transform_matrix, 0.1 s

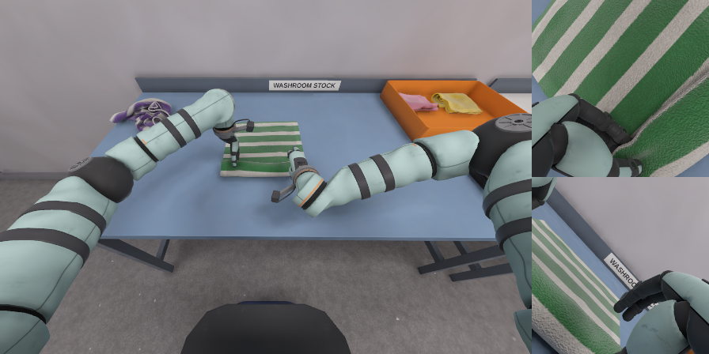R 554 -80 855, 49 2 -87, 87 3 49, 51, tips 12 7 105, 17 71 106, 3 71 105. L 590 104 829, -54 -2 -84, -84 -3 54, 9, tips 13 -28 105, 18 -50 105, 3 -49 105. Base. Head 0 40. Camera 192 0 1277, 60 0 -80, 0 -100 0
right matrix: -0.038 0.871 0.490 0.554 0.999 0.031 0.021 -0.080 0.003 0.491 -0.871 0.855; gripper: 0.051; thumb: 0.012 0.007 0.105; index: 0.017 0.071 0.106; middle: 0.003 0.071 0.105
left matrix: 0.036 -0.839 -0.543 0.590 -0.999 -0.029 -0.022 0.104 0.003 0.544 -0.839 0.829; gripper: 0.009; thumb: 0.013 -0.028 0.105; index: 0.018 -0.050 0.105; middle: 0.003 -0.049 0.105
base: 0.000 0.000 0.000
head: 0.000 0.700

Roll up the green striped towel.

right matrix: -0.038 0.849 0.527 0.551 0.999 0.031 0.021 -0.081 0.002 0.527 -0.850 0.849; middle: 0.004 0.070 0.105
left matrix: 0.036 -0.838 -0.544 0.589 -0.999 -0.029 -0.022 0.104 0.003 0.544 -0.839 0.829; gripper: 0.000; thumb: 0.013 -0.031 0.104; index: 0.018 -0.048 0.105; middle: 0.003 -0.048 0.105
